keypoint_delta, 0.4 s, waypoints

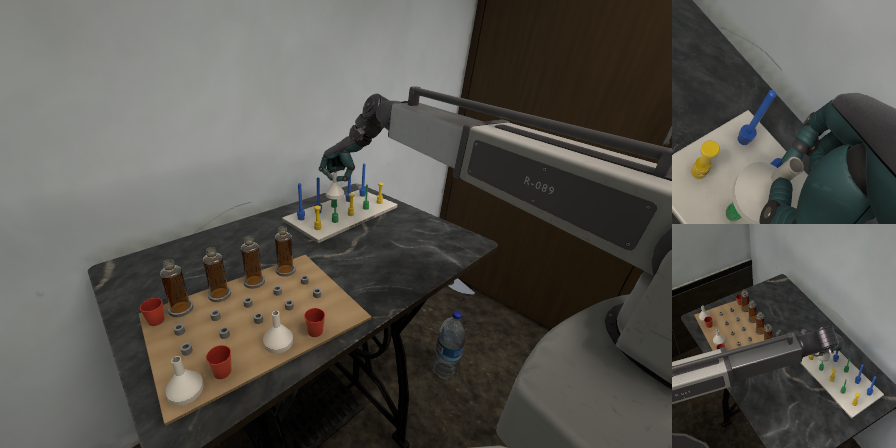R 3 357 903, -3 99 -13, -87 4 49, 0, tips 18 36 104, 19 59 104, 7 32 73, -8 28 67, -17 31 58. Base. Camera 499, 1 48 88, 100 -1 0

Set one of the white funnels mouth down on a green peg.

R501557501499500498499499498t500502498i501495497m500500500r500500499l500500500 B500500500
